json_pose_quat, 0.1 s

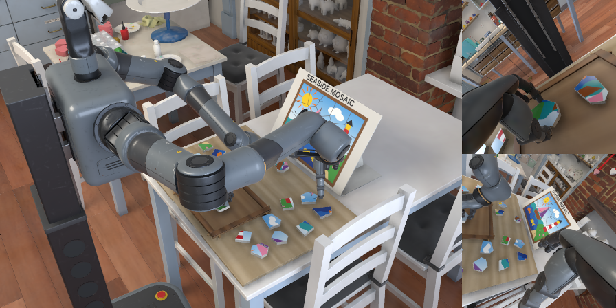R 522 -364 1016, 0 0 -100, 62 78 0, 96, tips 17 -13 122, 29 106 123, 6 107 125, -18 107 121. L 357 -63 780, -1 1 -100, 98 17 -1, 29, tips 16 -15 124, 26 -77 125, 6 -44 66, -13 -41 59. Base. Camera -150 -1223 1903, 35 73 -59, 88 -47 -6
{"right": {"position": [0.522, -0.364, 1.016], "rotation": [0.002, -0.328, -0.945, -0.001], "gripper": 0.096, "thumb": [0.017, -0.013, 0.122], "index": [0.029, 0.106, 0.123], "middle": [0.006, 0.107, 0.125], "ring": [-0.018, 0.107, 0.121]}, "left": {"position": [0.357, -0.063, 0.780], "rotation": [0.008, -0.643, -0.766, 0.002], "gripper": 0.029, "thumb": [0.016, -0.015, 0.124], "index": [0.026, -0.077, 0.125], "middle": [0.006, -0.044, 0.066], "ring": [-0.013, -0.041, 0.059]}, "base": [0.000, 0.000, 0.000]}

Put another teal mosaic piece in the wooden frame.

{"right": {"position": [0.522, -0.363, 1.016]}, "left": {"position": [0.357, -0.064, 0.774], "rotation": [0.008, -0.640, -0.768, 0.002], "gripper": 0.014, "thumb": [0.018, -0.022, 0.123], "index": [0.026, -0.071, 0.124]}}
